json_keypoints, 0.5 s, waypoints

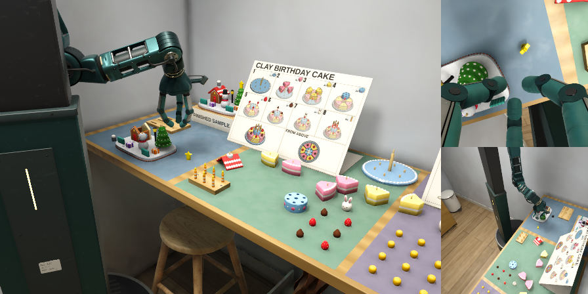R 92 -372 127, 1 0 -100, -92 38 -1, 22, tips 0 -19 152, 16 9 152, -17 10 152. Base. Camera -928 -189 498, 87 -27 -41, -30 -95 0
{"arm": {"points": [91.0, -372.0, 247.1, 111.3, -379.6, 127.3, 72.9, -363.8, 127.0], "thumb": [0.0, -19.2, 152.3], "index": [16.4, 9.4, 152.4], "middle": [-16.5, 9.5, 152.4]}, "base": [0.0, 0.0, 0.000]}

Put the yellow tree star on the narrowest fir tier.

{"arm": {"points": [75.4, -378.6, 225.4, 94.2, -387.6, 105.4, 56.5, -369.9, 105.4], "thumb": [0.0, -19.3, 152.3], "index": [16.6, 9.3, 152.4], "middle": [-16.7, 9.3, 152.4]}, "base": [0.2, 0.0, 0.000]}
